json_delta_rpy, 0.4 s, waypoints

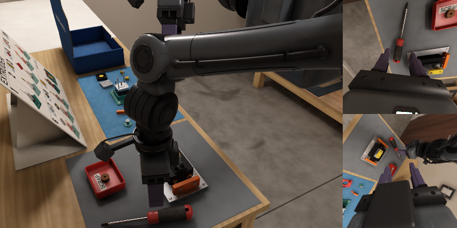R 400 20 313, 30 51 -81, 49 65 59, 50. L 509 161 109, 1 0 -100, -33 -94 0, 50. Base. Camera 657 525 595, -36 -71 -60, -89 45 0

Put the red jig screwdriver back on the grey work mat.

{"left": {"position": {"x": -0.4, "y": 0.2, "z": 35.5}, "rotation": {"roll": 0.0, "pitch": 0.1, "yaw": 0.0}}}
